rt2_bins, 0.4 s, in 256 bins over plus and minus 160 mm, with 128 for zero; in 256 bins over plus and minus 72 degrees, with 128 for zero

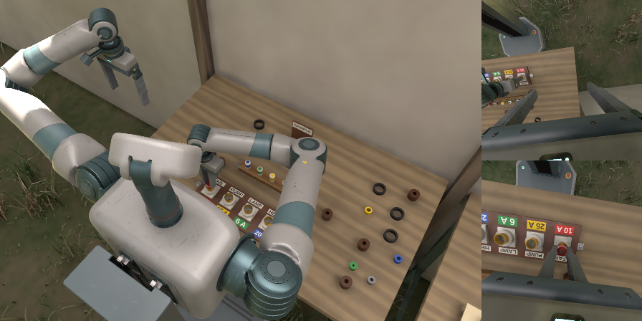R 382 210 74, 0 0 -100, 0 100 0, 24. L 380 492 380, 0 0 -100, 0 100 0, 128. Base. Camera -150 -356 1292, 45 35 -82, 56 -83 -4

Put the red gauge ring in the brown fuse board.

0 128 128 123 128 128 128 255 128 128 128 128 128 128 0 128 128 128
